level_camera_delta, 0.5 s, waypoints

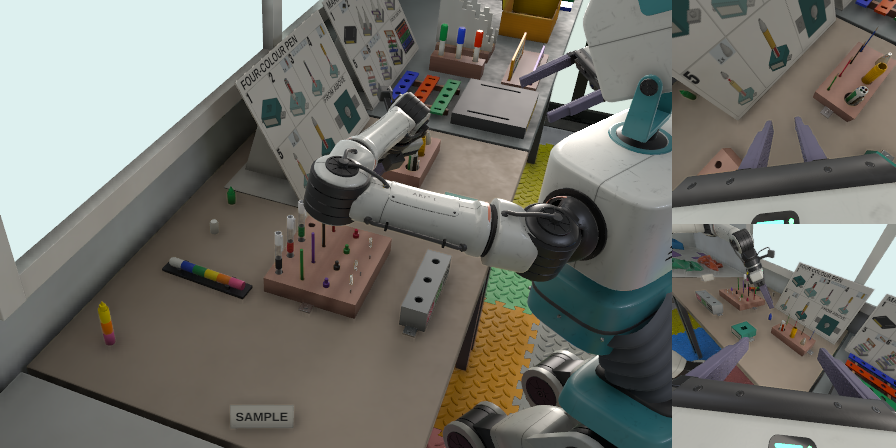R 472 746 1446, -90 40 -20, -26 -10 96, 128. L 89 853 1271, -24 85 47, 89 0 46, 40. Base. Camera 930, 2 61 79, 100 -4 0

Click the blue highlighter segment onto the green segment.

R500500500500500500500 L524505517500501500500 B500500500
